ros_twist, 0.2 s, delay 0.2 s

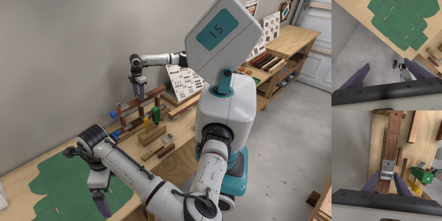R 576 -245 233, 0 0 -100, -88 47 0, 53. L 346 455 383, 0 0 -100, 33 -94 0, 128. Base. Camera 63 718 1020, 25 -72 -64, -95 -32 -1

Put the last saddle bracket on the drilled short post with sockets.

right_twist: {linear: {x: 0.000, y: 0.000, z: 0.051}, angular: {x: 0.00, y: 0.00, z: 0.00}}
right_gripper: {position: 0.053}
left_twist: {linear: {x: 0.000, y: 0.000, z: 0.000}, angular: {x: 0.00, y: 0.00, z: 0.00}}
left_gripper: {position: 0.128}
cmd_vel: {linear: {x: 0.000, y: 0.000}, angular: {z: 0.00}}
